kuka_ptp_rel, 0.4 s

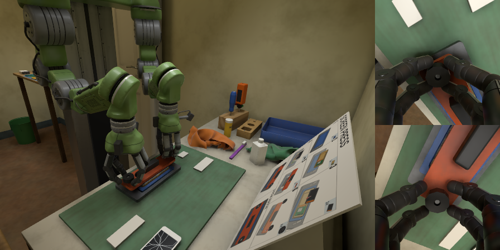R joints 2 -26 85 52 123 144 85, 469 -209 67, 0 0 -100, 81 59 0, 23, tips 19 -20 146, 18 20 146, -18 20 146, -18 -20 146. L joints -32 -7 71 47 58 -146 -116, 456 -40 67, 0 0 -100, 90 -44 0, 12, tips 19 15 146, 18 -13 146, -18 -13 146, -18 13 146. Torso joints 662. Base. Camera 875 -462 430, -57 72 -40, 77 64 4

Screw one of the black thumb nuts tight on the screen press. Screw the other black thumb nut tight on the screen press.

R: PTP_REL {A1 0.13, A2 -0.19, A3 1.19, A4 -1.11, A5 0.05, A6 0.14, A7 -47.06}
R: GRIP(26.9)
R: SET_thumb({thumb_x -1.0, thumb_y -0.3, thumb_z 1.0})
R: SET_index({index_x 0.0, index_y -0.5, index_z 1.0})
R: SET_middle({middle_x 0.0, middle_y -2.4, middle_z 1.1})
R: SET_ring({ring_x 0.0, ring_y 1.3, ring_z 1.0})
L: PTP_REL {A1 -0.20, A2 -2.32, A3 6.76, A4 -6.71, A5 -4.08, A6 4.79, A7 40.81}
L: GRIP(28.0)
L: SET_thumb({thumb_x 0.0, thumb_y 2.9, thumb_z 0.0})
L: SET_index({index_x 0.0, index_y -3.4, index_z 0.7})
L: SET_middle({middle_x 0.0, middle_y -4.9, middle_z 1.3})
L: SET_ring({ring_x 0.0, ring_y 3.3, ring_z 0.6})
SET_torso({t1 -2.2})
